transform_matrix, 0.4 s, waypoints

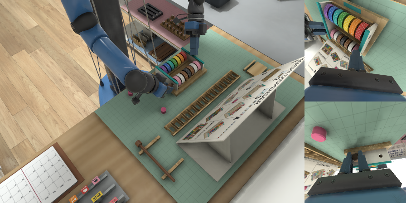R 440 -95 53, 0 65 -76, -100 0 0, 21. L 407 98 94, 47 -49 -74, 0 84 -55, 0. Base. Camera 856 -507 832, -44 34 -83, 67 74 -5
right matrix: -0.006 -1.000 0.000 0.440 -0.761 0.005 0.649 -0.095 -0.649 0.005 -0.761 0.053; gripper: 0.021
left matrix: -0.882 0.004 0.471 0.407 -0.256 0.835 -0.486 0.098 -0.396 -0.550 -0.736 0.094; gripper: 0.000
base: 0.000 0.000 0.000

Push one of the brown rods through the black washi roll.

right matrix: -0.007 -1.000 -0.001 0.440 -0.760 0.005 0.650 -0.087 -0.650 0.005 -0.760 0.053; gripper: 0.000
left matrix: -0.882 0.001 0.471 0.407 -0.257 0.837 -0.483 0.098 -0.395 -0.547 -0.738 0.092
